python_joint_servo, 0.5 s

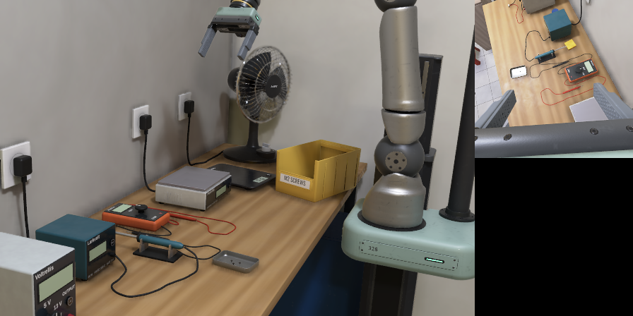R joints 90 2 -8 91 38 85 95, 118 -439 1204, 60 -13 -79, -26 -96 -4, 110. Torso joints 437. Camera 1533 147 1351, -90 -34 -26, -36 93 5
arm.servo_j([1.573, 0.038, -0.135, 1.595, 0.661, 1.477, 1.661])
arm.gripper.move(0.110)
torso.move(0.437)

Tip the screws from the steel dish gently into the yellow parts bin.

arm.servo_j([1.541, -0.004, -0.112, 1.659, 0.615, 1.386, 1.596])
arm.gripper.move(0.086)
